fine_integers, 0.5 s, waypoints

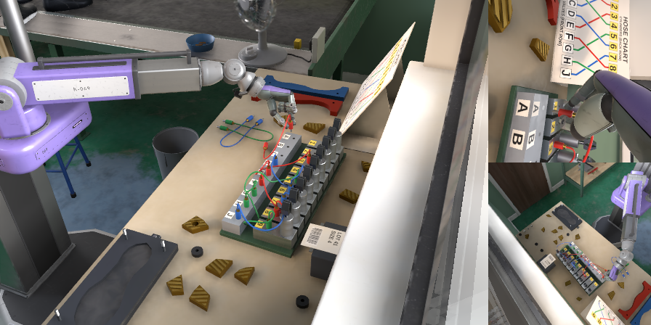R 759 354 102, 55 -43 -71, 67 74 7, 0, tips 15 36 122, 16 59 122, 7 33 70, -8 29 64, -17 31 57. Base. Camera 1186 -884 962, -34 72 -61, 92 40 -4
75888,35410,10158,8870,22098,-2689,0,1508,3630,12195,1611,5949,12175,688,3295,7035,-758,2910,6378,-1742,3055,5652,0,0,0

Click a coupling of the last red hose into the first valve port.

76991,35715,8526,7649,22556,-3279,0,1708,4580,11845,1712,5557,12076,683,3295,7088,-802,2938,6369,-1642,3055,5802,10,-6,-3
